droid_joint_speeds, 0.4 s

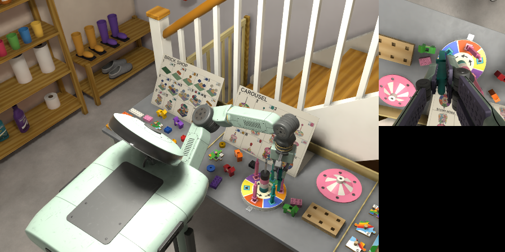R joints -13 116 64 100 59 108 72, 526 -298 266, 1 -1 -100, -19 98 -1, 11. Torso joints 571. Base. Camera -459 -636 1448, 59 45 -67, 56 -82 -6

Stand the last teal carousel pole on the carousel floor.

[-0.63, -0.09, -0.21, 0.24, -0.10, 0.07, 0.10, 1.00, 0.002, 0.000, 0.000, 0.000]
